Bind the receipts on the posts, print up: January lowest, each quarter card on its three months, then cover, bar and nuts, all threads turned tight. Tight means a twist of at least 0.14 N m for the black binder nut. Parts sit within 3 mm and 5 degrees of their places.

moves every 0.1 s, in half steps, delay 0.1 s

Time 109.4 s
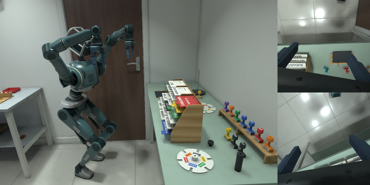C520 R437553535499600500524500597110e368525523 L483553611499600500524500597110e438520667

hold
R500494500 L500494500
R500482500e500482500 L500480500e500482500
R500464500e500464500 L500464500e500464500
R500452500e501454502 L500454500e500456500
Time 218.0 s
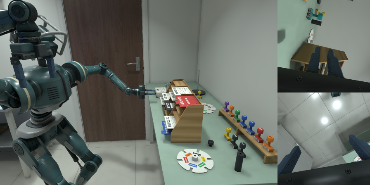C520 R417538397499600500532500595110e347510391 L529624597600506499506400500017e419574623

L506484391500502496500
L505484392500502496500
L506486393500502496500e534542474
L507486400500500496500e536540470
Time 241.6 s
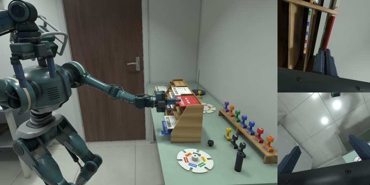C520 R417538397499600500532500595110e347510391 L555595478600500497500400500002e458601541

L464496501
L437494501e492520531
L412494500499500498500e488526538
L398496503
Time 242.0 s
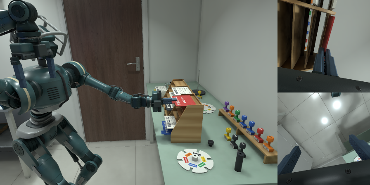C520 R417538397499600500532500595110e347510391 L548594478600500497500400500002e457603545

L396498513
L413500536500498500500
L436506563
L464510586
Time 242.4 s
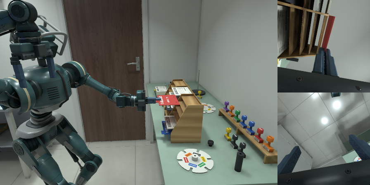C520 R417538397499600500532500595110e347510391 L527594482600500497500400500002e453610554

L484514603499500503500e478500601
L492516610e473490609
L495516611501498502500e467484605
L494514609501498502500e460478602
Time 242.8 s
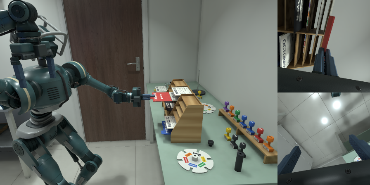C520 R417538397499600500532500595110e347510391 L522596503600502497502400500002e448611575

L494514609e455470600
L494516609499500503500e451460597
L495516608e449452592
L497514607501498502500e448442586
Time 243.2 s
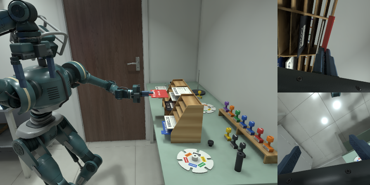C520 R417538397499600500532500595110e347510391 L521600526600503497503400500002e439605597

L497514607501498502500
L500516608
L503516609499500503500
L504516608
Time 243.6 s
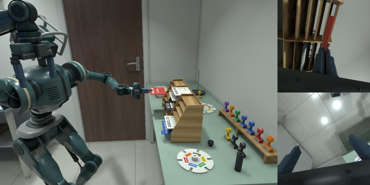C520 R417538397499600500532500595110e347510391 L521603550600505498505400500002e428591615

L507514609501498502500
L509516608502498504500
L509516608
L511516609499498503500
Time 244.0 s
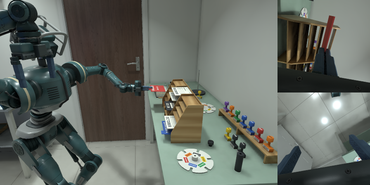C520 R417538397499600500532500595110e347510391 L523607576600507499507400499002e418570624

L513516608
L515516607499500503500
L518516608499500503500
L518514608499498503500
